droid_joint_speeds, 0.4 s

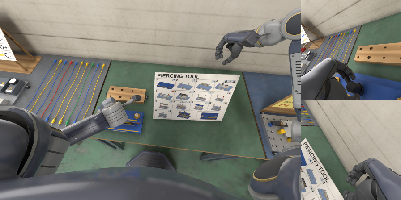R joints 51 66 -52 100 66 -91 2, 513 -219 394, 0 0 -100, 87 50 0, 17, tips 15 31 125, 23 63 125, 6 63 125, -10 40 66, -21 39 60. L joints 84 37 -132 124 -11 -103 96, 329 216 158, 0 0 -100, -71 -71 0, 32, tips 15 -23 125, 24 -70 125, 6 -70 125, -10 -40 65, -22 -39 59. Torso joints 783. Base. Head 8 62. Camera 97 9 765, 46 7 -88, 14 -99 0

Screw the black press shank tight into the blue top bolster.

[0.00, 0.00, 0.00, 0.00, 0.00, 0.00, 0.00, 0.82, 0.000, 0.000, 0.000, 0.000, 0.000, 0.000, 0.000, 0.000, 0.000, 0.000, 0.000, 0.000, 0.000, 0.000, 0.000, 0.00, 0.01, 0.00, 0.00, 0.02, 0.02, -0.02, 0.76, 0.000, -0.014, 0.000, 0.000, 0.013, 0.000, 0.000, 0.009, 0.000, 0.000, 0.000, 0.003, 0.002, 0.000, 0.000, 0.000, 0.000, 0.000, 0.000, 0.00, 0.00]
